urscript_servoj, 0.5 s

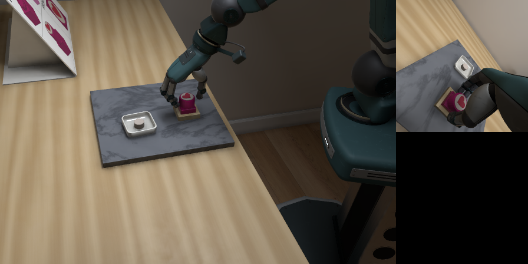R joints -11 6 121 25 -16, 507 92 62, -10 -19 -98, 90 40 -17, 44, tips 15 17 124, 21 76 125, 4 76 125. Torso joints 468. Camera 418 901 628, 5 -77 -64, -99 -11 5
servoj([-0.1918, 0.0961, 2.1065, 0.4439, -0.2786])
rq_move(138)
set_thumb([0.015, 0.017, 0.124])
set_index([0.021, 0.076, 0.125])
set_middle([0.004, 0.076, 0.125])
set_torso([0.468])

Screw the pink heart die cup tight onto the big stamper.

servoj([-0.2516, 0.0073, 2.2866, 0.1614, -0.9546])
rq_move(139)
set_index([0.021, 0.075, 0.125])
